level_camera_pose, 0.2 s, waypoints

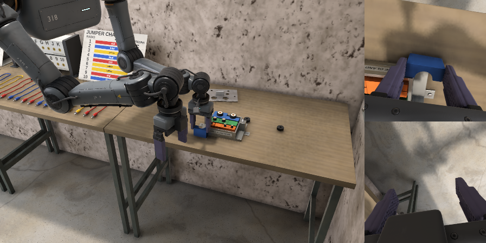R -44 556 718, 0 100 0, -59 0 -81, 94. L 60 729 1073, 0 100 0, -91 0 41, 58. Base. Camera 775, -1 55 84, 100 3 0
R489639429500600500441500419094 L515682518500600500409500541058 B500500500

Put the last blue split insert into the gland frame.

L515682518500600500410500543049
